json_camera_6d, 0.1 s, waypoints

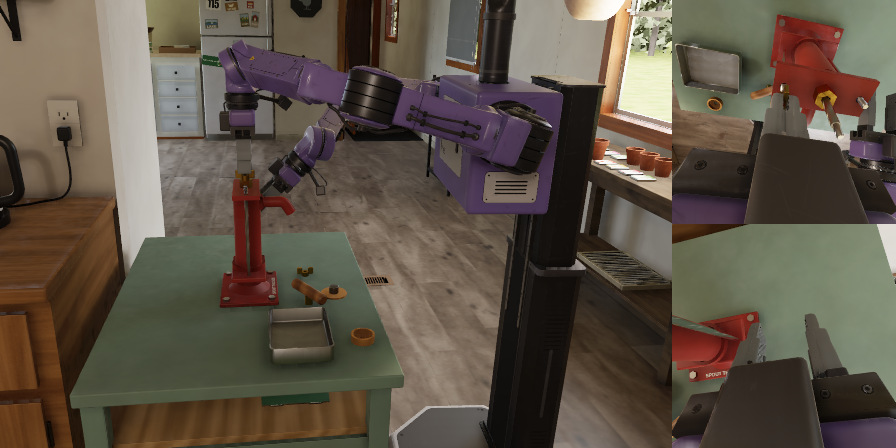R -191 -53 1490, -71 68 16, -11 -33 94, 44. L -191 -120 1248, -1 94 33, -13 -33 93, 4. Base. Camera 616, 2 -94 -33
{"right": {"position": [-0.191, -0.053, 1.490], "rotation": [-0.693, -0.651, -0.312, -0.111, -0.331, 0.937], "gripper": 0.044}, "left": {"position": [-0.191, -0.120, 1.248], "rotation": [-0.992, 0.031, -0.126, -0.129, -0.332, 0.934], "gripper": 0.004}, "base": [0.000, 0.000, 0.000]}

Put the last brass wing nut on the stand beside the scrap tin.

{"right": {"position": [-0.177, -0.066, 1.474], "rotation": [-0.695, -0.648, -0.311, -0.111, -0.330, 0.937], "gripper": 0.044}, "left": {"position": [-0.190, -0.109, 1.223], "rotation": [-0.992, 0.027, -0.123, -0.125, -0.335, 0.934], "gripper": 0.000}, "base": [0.000, 0.000, 0.001]}
